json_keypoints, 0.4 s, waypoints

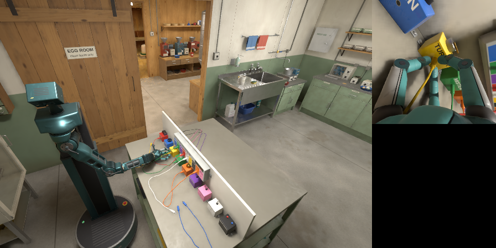R 74 638 893, -1 97 -24, 87 12 48, 18, tips 0 -16 150, 16 9 151, -15 8 151. Base. Camera 1085 196 1943, -71 43 -56, 50 87 3
{"arm": {"points": [74.7, 521.4, 921.9, 57.6, 635.6, 884.2, 90.2, 640.3, 902.4], "thumb": [0.0, -16.3, 150.5], "index": [15.7, 9.0, 151.0], "middle": [-14.7, 8.5, 150.9]}, "base": [0.0, 0.0, 0.000]}

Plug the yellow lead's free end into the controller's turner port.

{"arm": {"points": [75.2, 475.3, 944.1, 54.1, 588.8, 903.6, 95.0, 594.7, 926.4], "thumb": [0.0, -21.5, 151.9], "index": [19.1, 10.8, 152.4], "middle": [-18.4, 10.7, 152.5]}, "base": [-0.2, 0.0, 0.000]}
